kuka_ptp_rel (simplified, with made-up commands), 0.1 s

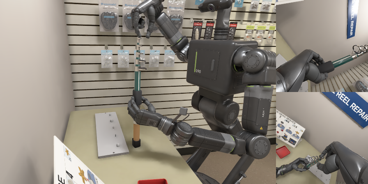R joints 139 14 -98 87 101 -81 75, 444 33 1290, 1 9 -100, 100 0 1, 9, tips 15 28 124, 15 63 124, 6 43 74, -10 40 66, -21 39 59. L joints 9 14 -17 103 119 -28 10, 464 31 1030, 2 -91 40, -100 -3 -1, 28, tips 15 -22 125, 21 -64 126, 5 -65 126, -12 -64 122, -28 -60 109. Torso joints 313. Base. Camera 750 646 1285, -40 -86 -31, -91 42 2

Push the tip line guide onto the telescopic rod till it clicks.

R: GRIP(13.1)
L: GRIP(12.8)
L: SET_thumb({thumb_x 1.6, thumb_y 0.0, thumb_z 0.0})
L: SET_middle({middle_x -0.7, middle_y 1.0, middle_z -0.6})
